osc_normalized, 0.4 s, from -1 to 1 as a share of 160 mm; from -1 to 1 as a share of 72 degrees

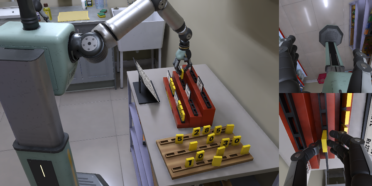R 468 -658 146, 0 -2 -100, -18 98 -2, 6, tips 0 -14 146, 23 18 147, 0 9 147, -23 18 147. L 382 150 433, 0 0 -100, 0 -100 0, 126, tips 0 76 145, 23 -74 147, 0 -74 147, -23 -74 147. Base. Camera -849 -524 890, 82 8 -57, 9 -100 0

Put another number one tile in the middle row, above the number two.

[0.003, 0.000, -0.043, 0.000, 0.000, 0.000, 1.00, 0.000, 0.000, 0.000, 0.000, 0.000, 0.000, 0.000, 0.000, 0.000, 0.000, 0.000, 0.000, 0.000, 0.000, 0.000, 0.000, 0.000, 0.000, -1.00, 0.000, 0.000, 0.000, 0.000, 0.000, 0.000, 0.000, 0.000, 0.000, 0.000, 0.000, 0.000, 0.000, 0.000, 0.000]
